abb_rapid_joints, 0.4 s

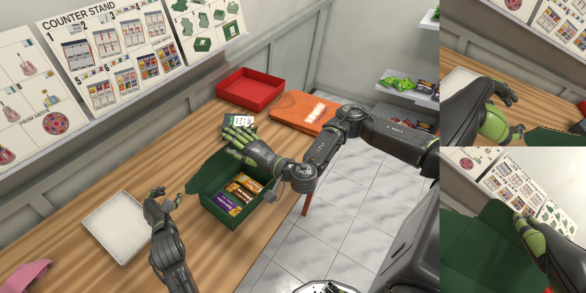R joints 81 18 -91 113 0 -96 90, 546 11 216, 69 -1 -72, 72 0 69, 31, tips 55 104 74, 27 145 95, 4 154 102, -18 148 93, -41 126 81. L joints 35 41 -17 94 59 -46 64, 627 234 190, 38 -82 -43, -91 -42 0, 40, tips 15 -19 124, 24 -74 125, 6 -74 125, -10 -40 66, -21 -39 59. Torso joints 378. Base. Camera 182 427 816, 53 -49 -70, -72 -69 -6
T_ROB_R: MoveAbsJ [81.0,17.8,-91.0,113.1,-0.2,-95.7,90.5], vmax, fine, tool0;
T_ROB_R: g_MoveTo 30.6;
T_ROB_R: Set_thumb [55.2,103.8,74.2];
T_ROB_R: Set_index [26.8,144.9,94.9];
T_ROB_R: Set_middle [4.1,153.8,101.6];
T_ROB_R: Set_ring [-17.9,148.4,93.2];
T_ROB_R: Set_little [-40.5,126.2,80.9];
T_ROB_L: MoveAbsJ [34.7,40.6,-17.2,94.1,59.3,-46.1,64.0], vmax, fine, tool0;
T_ROB_L: g_MoveTo 40.1;
T_ROB_L: Set_thumb [15.1,-19.2,124.3];
T_ROB_L: Set_index [23.6,-74.4,125.2];
T_ROB_L: Set_middle [6.3,-74.2,125.3];
T_ROB_L: Set_ring [-9.9,-40.2,66.5];
T_ROB_L: Set_little [-21.4,-38.7,59.4];
Set_torso [378.3];
Set_base [0.0,0.0,0.0];

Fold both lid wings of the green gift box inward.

T_ROB_R: MoveAbsJ [76.2,17.1,-99.0,113.1,-12.0,-98.0,96.8], vmax, fine, tool0;
T_ROB_R: g_MoveTo 29.8;
T_ROB_R: Set_thumb [56.0,103.8,74.4];
T_ROB_R: Set_index [26.8,142.9,97.8];
T_ROB_R: Set_middle [4.4,153.5,101.8];
T_ROB_R: Set_ring [-18.0,142.9,97.9];
T_ROB_R: Set_little [-39.4,119.6,88.4];
T_ROB_L: MoveAbsJ [34.4,40.5,-17.0,94.4,58.8,-46.1,64.6], vmax, fine, tool0;
T_ROB_L: g_MoveTo 40.0;
T_ROB_L: Set_thumb [15.1,-19.4,124.7];
T_ROB_L: Set_index [23.6,-74.7,125.1];
T_ROB_L: Set_middle [6.3,-74.0,125.7];
T_ROB_L: Set_ring [-10.0,-41.0,66.0];
T_ROB_L: Set_little [-21.1,-38.7,59.3];
Set_base [0.1,0.1,0.0];
